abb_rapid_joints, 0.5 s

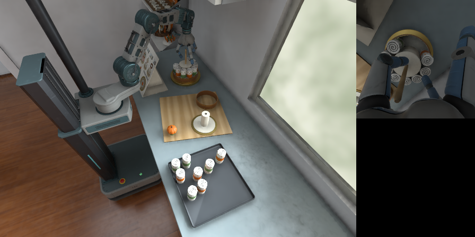R joints -22 0 34 72 0 73 26, 648 228 987, 1 0 -100, 100 -8 1, 54, tips 0 -36 157, 123 0 139, 0 37 158, -123 0 139. Torso joints 590. Base. Camera 176 -813 1683, 22 59 -78, 93 -37 -2
MoveAbsJ [-21.5,0.4,34.4,72.5,0.0,72.7,25.9], vmax, fine, tool0;
g_MoveTo 53.8;
Set_thumb [0.0,-36.2,157.3];
Set_index [123.2,0.0,138.9];
Set_middle [0.0,36.6,157.8];
Set_ring [-123.5,0.0,138.7];
Set_torso [589.6];
Set_base [0.0,0.0,0.0];

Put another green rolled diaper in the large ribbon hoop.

MoveAbsJ [-15.3,3.9,14.8,98.9,0.4,66.2,20.9], vmax, fine, tool0;
g_MoveTo 53.9;
Set_thumb [0.0,-35.8,157.3];
Set_index [123.6,0.0,138.4];
Set_middle [0.0,36.7,157.8];
Set_ring [-123.6,0.0,138.1];
Set_base [0.1,0.0,0.0];
